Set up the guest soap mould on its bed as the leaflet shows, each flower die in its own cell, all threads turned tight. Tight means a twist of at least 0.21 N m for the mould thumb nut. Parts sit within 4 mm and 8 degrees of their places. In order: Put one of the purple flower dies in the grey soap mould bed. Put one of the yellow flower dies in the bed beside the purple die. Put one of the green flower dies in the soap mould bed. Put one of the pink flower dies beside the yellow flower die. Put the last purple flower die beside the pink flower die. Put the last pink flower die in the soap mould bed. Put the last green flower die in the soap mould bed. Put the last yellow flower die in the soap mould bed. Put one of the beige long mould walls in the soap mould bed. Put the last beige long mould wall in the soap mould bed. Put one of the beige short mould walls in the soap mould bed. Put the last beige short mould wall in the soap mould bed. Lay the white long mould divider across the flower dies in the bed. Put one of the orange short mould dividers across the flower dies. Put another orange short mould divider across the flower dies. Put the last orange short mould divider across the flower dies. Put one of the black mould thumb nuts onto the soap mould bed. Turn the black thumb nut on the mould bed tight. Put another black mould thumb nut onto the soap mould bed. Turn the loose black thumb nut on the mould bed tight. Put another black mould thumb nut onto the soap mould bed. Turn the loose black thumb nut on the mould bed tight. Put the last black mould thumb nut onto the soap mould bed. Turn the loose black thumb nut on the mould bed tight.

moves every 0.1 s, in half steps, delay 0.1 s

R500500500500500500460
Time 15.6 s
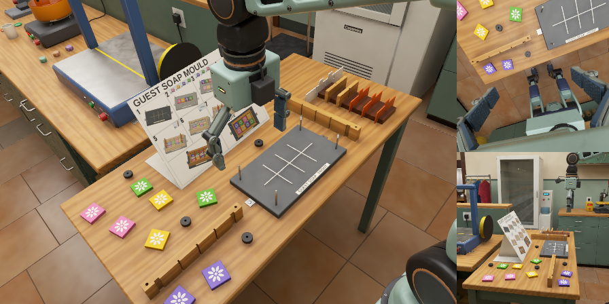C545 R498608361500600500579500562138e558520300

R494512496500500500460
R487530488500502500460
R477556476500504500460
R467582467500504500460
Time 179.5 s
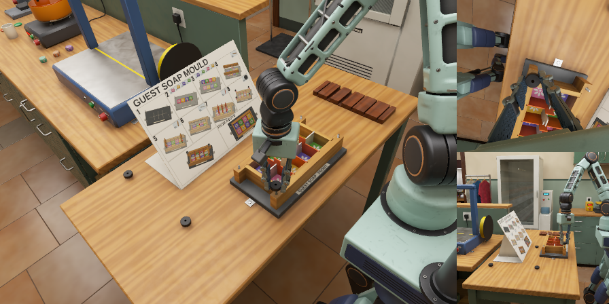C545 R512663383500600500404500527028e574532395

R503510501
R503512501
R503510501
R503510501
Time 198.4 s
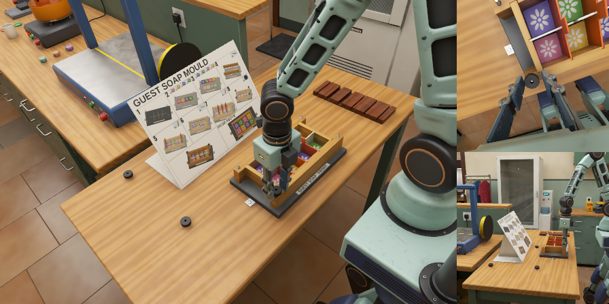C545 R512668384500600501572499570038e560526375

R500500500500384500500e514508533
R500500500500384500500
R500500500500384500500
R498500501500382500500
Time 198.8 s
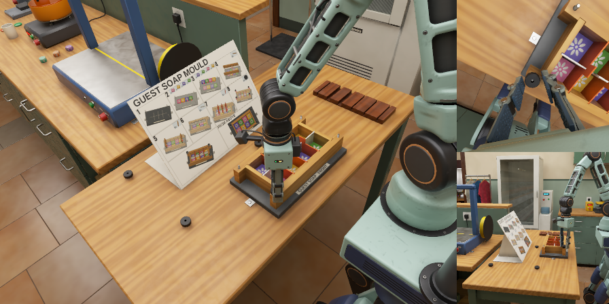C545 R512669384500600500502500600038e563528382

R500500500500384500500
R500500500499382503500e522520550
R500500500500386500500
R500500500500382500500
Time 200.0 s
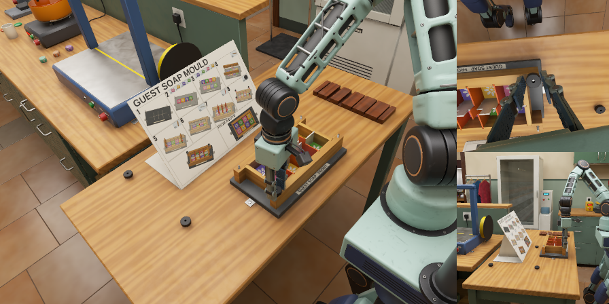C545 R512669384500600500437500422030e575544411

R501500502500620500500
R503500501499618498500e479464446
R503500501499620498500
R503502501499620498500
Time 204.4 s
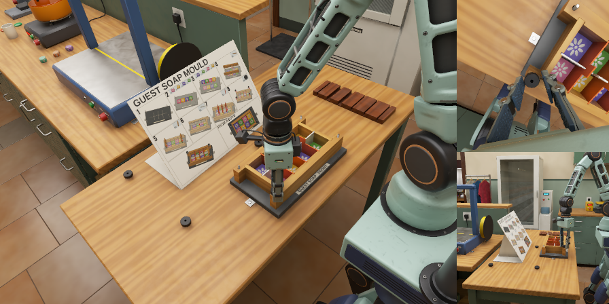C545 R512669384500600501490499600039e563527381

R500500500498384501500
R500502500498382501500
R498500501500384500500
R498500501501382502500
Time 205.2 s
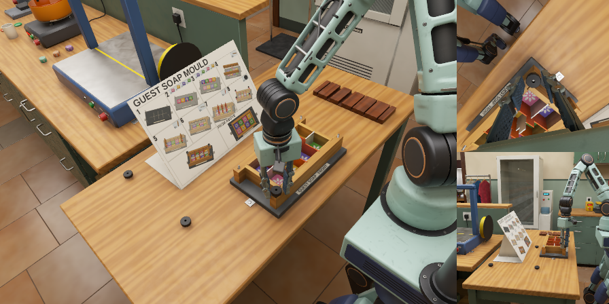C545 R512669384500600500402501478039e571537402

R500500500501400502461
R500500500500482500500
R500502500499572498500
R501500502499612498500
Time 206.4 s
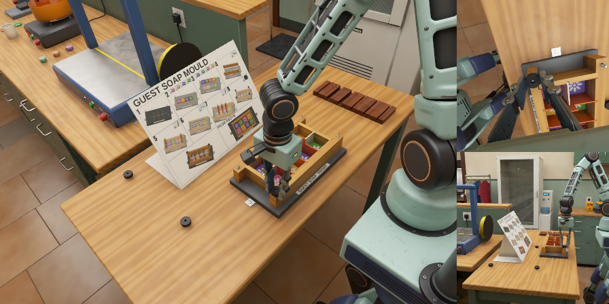C545 R512669384499600500434499575028e566529387

R503502501499614498500
R503502501499590498500
R503502501499564498500
R503502503499550498500
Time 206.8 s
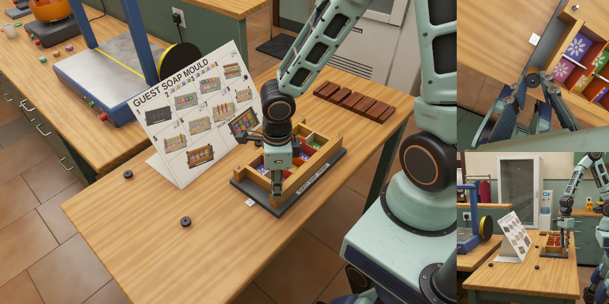C545 R512669383500600501510499600028e562527379

R503504503499548498500
R503504503499550498500
R503504503499550498500
R505504502499548498500e497500499
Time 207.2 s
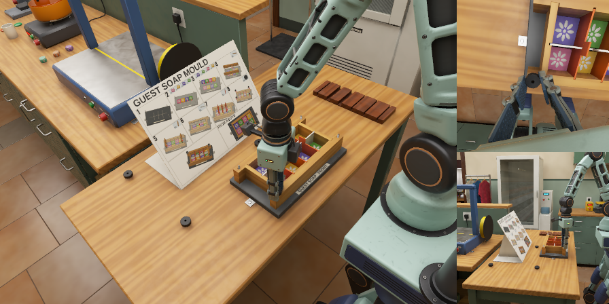C545 R512669383500600501546499589028e560527377

R505504502500548500500
R505504502499548498500
R505504502499548498500
R505504502500548500500
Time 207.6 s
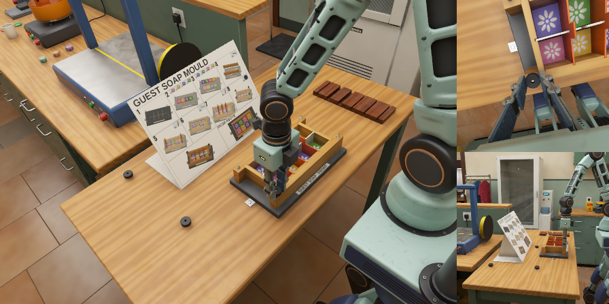C545 R512669383500600500574500567028e560526375

R505504502500548500500
R505504502500550500500
R505504502499548498500
R500500500500482500500
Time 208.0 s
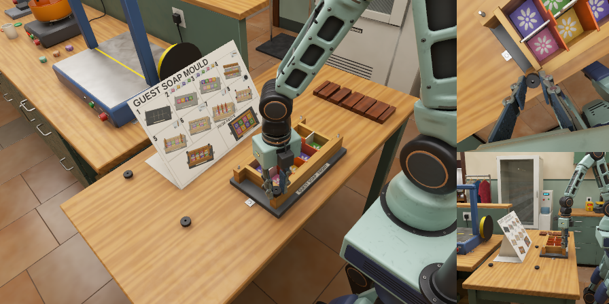C545 R512668383500600500593500536028e559526373

hold
hold
hold
hold
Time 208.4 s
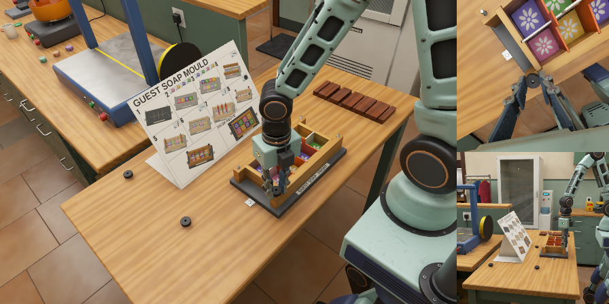C545 R512668383500600500590500543027e559526373

R500500500500524500500
R500500500500544500500
R500500500500534500500
hold
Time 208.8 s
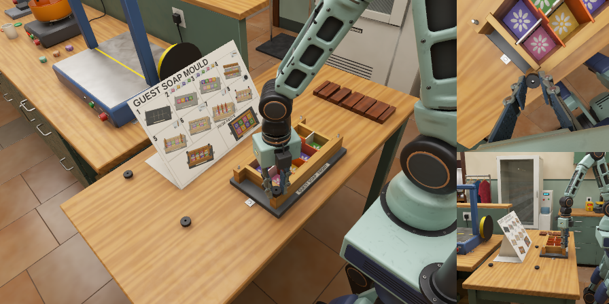C545 R512668383500600500596500527027e558526372

R500500500500506500500
hold
R500500500500504500519
hold
R500500500500504500500
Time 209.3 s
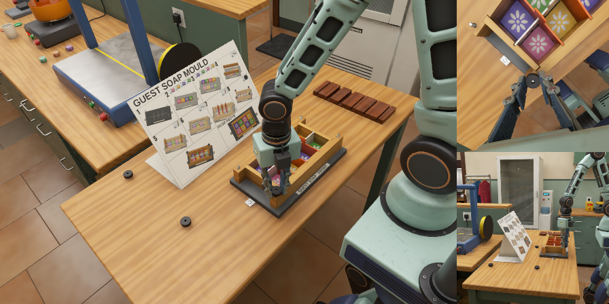C545 R512668383500600500597500525027e558526372

hold
R501498502
R499482504
R498464511500498500500
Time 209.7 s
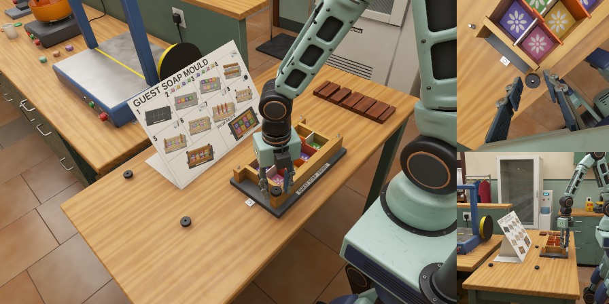C545 R512668384500600500597500523046e559526372

R494456536500488500500
R489458565500474500506
R485470595499462498500
R485486607499456498500
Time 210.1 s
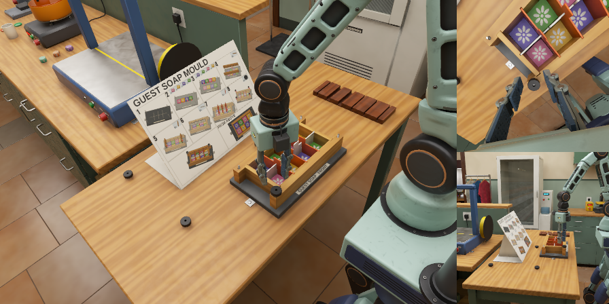C545 R511661389500600501596500530046e564524369

R482496612500452500500
R483498614500450500500
R481504615500450500500e496534580
R482512612503452501500e497540582
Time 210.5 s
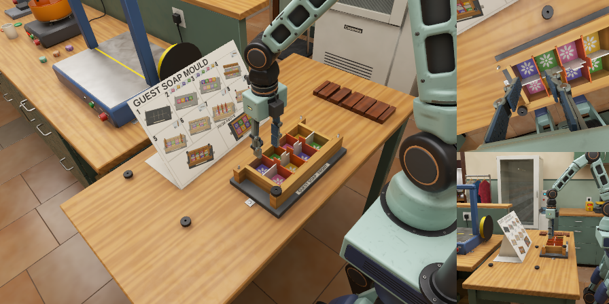C545 R508657413500600499580500560052e562529384

R484524610503452501500
R485538601503452501500
R488554581503456501500
R491562554503464501500
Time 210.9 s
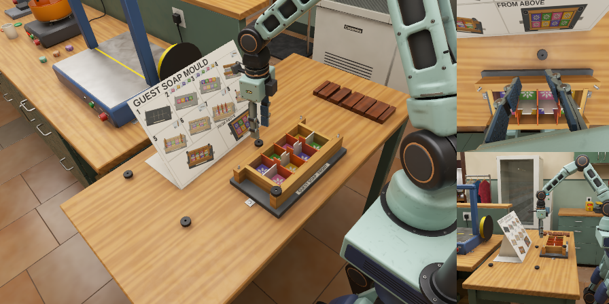C545 R504662440501600499548500587052e562540402

R495554527503476501500
R497540510503488501500
R498520501
R499506498
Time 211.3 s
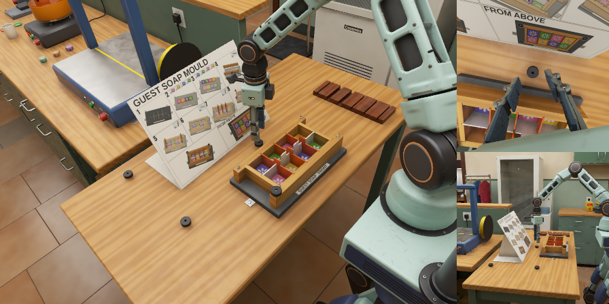C545 R504674448501600500531500595052e559548412

R499500498500500500500
hold
hold
hold
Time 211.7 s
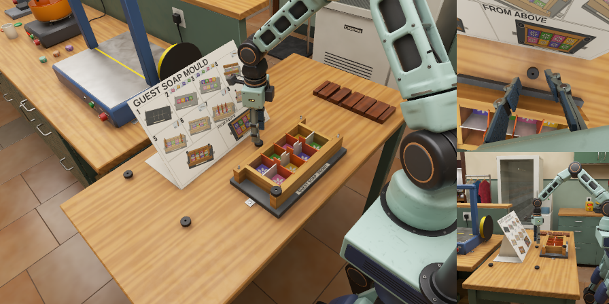C545 R503674448500600500530500595052e559549412

hold
R500522500
R500542500
R500548500
R500540500
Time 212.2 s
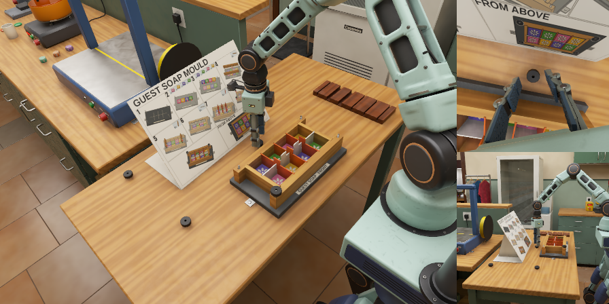C545 R503680448500600500531500595052e557551414

R500526500
R500512500500500500472
hold
R500502500
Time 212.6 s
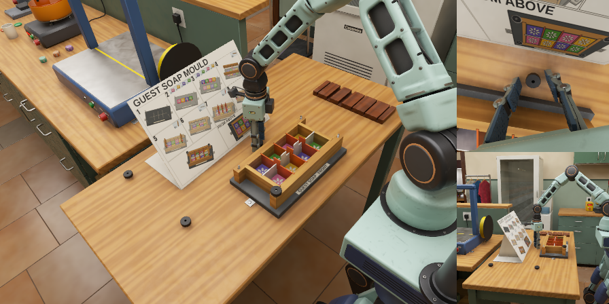C545 R503685448501600500531500595050e555554416

hold
hold
hold
hold
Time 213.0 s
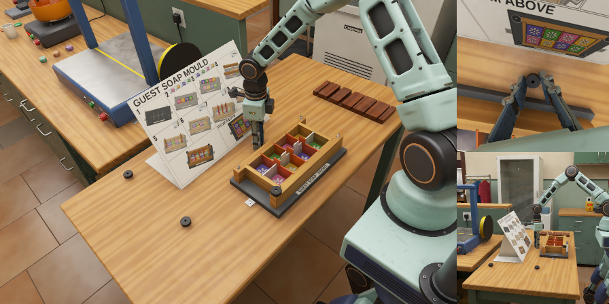C545 R503685448500600500531500595029e555554416

hold
R500478500500488500500
R503454501500476500500
R509426501500464500500
R517406505500450500500e554460479
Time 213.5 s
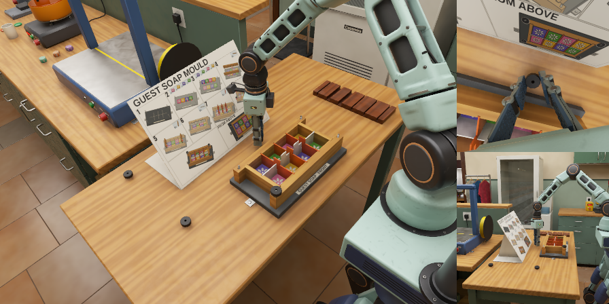C545 R504680448501600500522500598029e558552414

R538398512500442500500e570458477
R564408520498438501500
R590442527498436501500
R611476533499436498500
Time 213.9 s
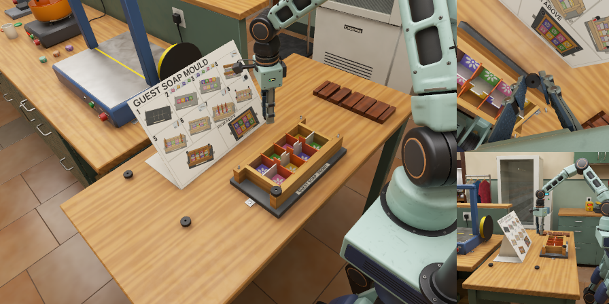C545 R514658451500600501474499597029e572542409

R611502531499440498500
R592516527500448500500
R562528519500460500500
R531530510499474498500
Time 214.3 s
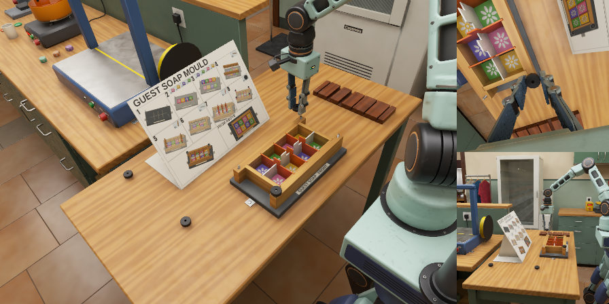C545 R537659457500600501436500577029e588540406

R510520505
R503506501500496500500
hold
hold
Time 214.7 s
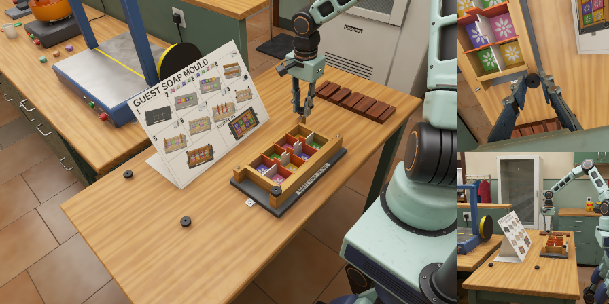C545 R539663457500600500430500571029e591543409

hold
R500504500
R499510498
R499512498
R500512500
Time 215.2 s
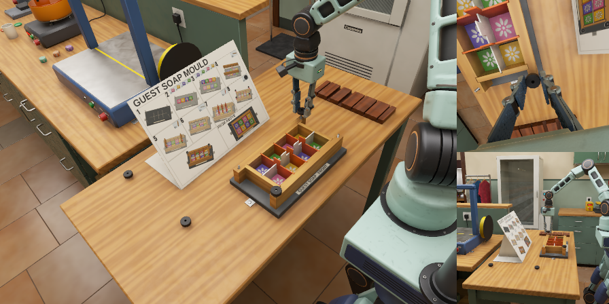C545 R539663457500600500430500571029e591543409

R498512501
R498512501
R499512498
R500508500
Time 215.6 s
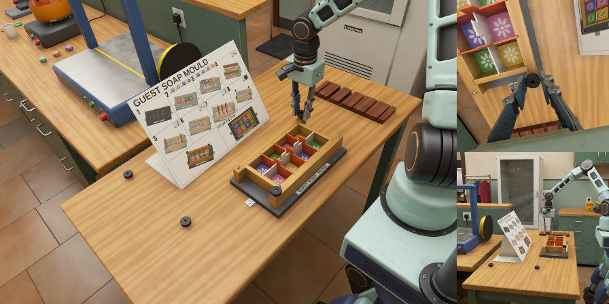C545 R539666457500600500430500571029e590544410

hold
hold
R501502497500550500500
R501502497500600500500e472486487
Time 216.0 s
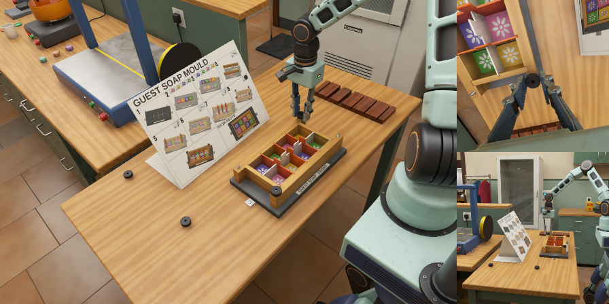C545 R539667457500600500430500571029e590544411

R501502497499616498500
R501502497499618498500
R501502497499618498500
R501504497499618498500
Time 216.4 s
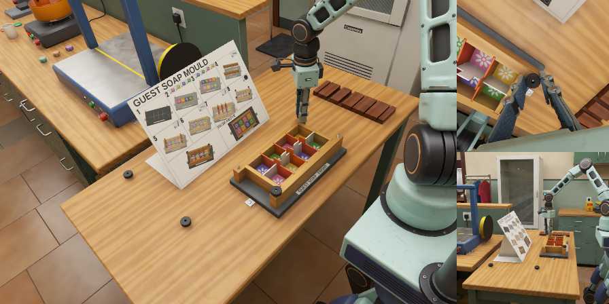C545 R539667457500600501505499600029e583541407

R503504497499620498500
R503504497499620498500e470494487
R503504497499618498500
R503504497500620500500
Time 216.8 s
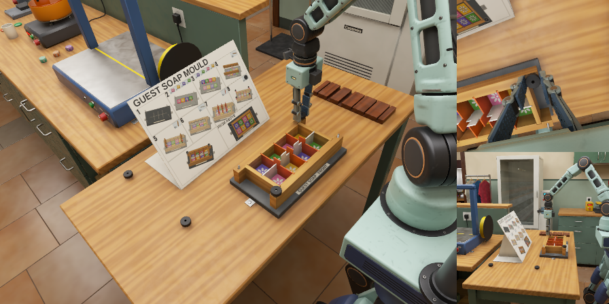C545 R539667458500600501580499559029e575539404

R502504495499618498500
R502504495499616498500
R502504495499618498500
R502504495499620498500
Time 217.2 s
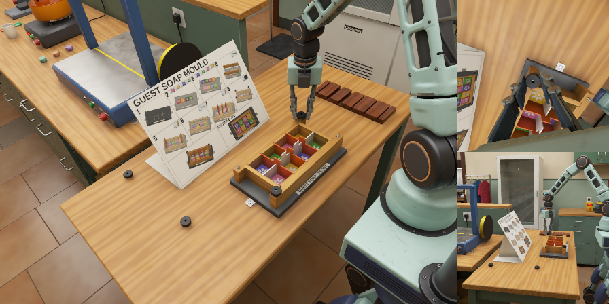C545 R539667458500600501597500474029e568537401

R502504495499618498500e473500490
R502504495499620498500
R503504497501618497500
R503504497501602497510
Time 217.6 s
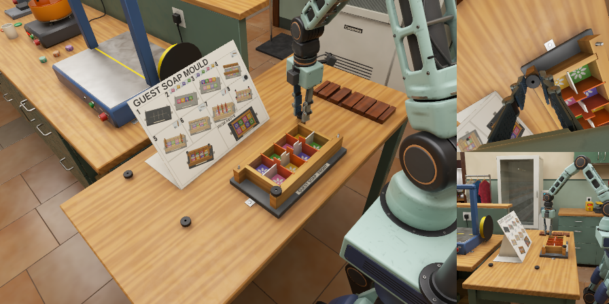C545 R539667458500600500539500408029e561537399

R503504497499520498509
R503504497498430501500
R500502500500390500500
R498500501500384500500
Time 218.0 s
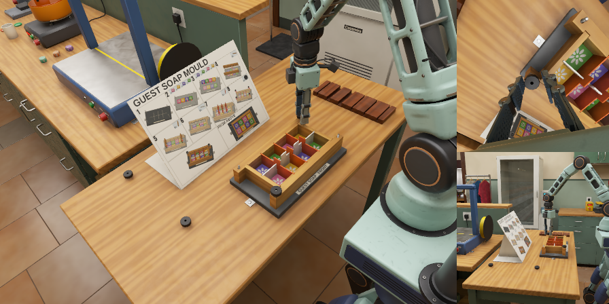C545 R539668457500600500525500403038e560537398

R498498501498384501500e536500517
R501500502498382501500
R500500500498384501500
R497500499498382501500
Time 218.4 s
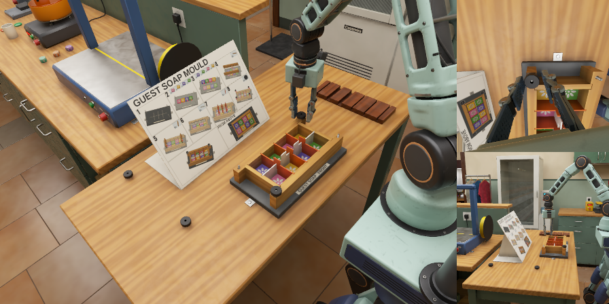C545 R539668457501600500591499458038e566537401

R500500500500384500500
R500500500501384502500
R500500500498384501500e540510518
R500500500498382501500
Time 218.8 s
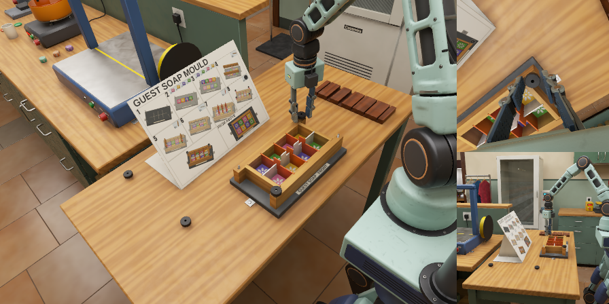C545 R539667457501600501589499545038e573538403

R501500502498384501500
R500500500500384500500
R498500501500384500500
R500500500500382500500
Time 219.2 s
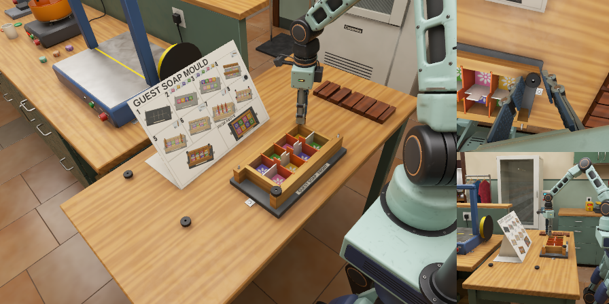C545 R539668457501600500521500598038e581541407

R500500500498380501500e543518519
R500500500498382501500
R500500500500382500500
R498500501501384502500
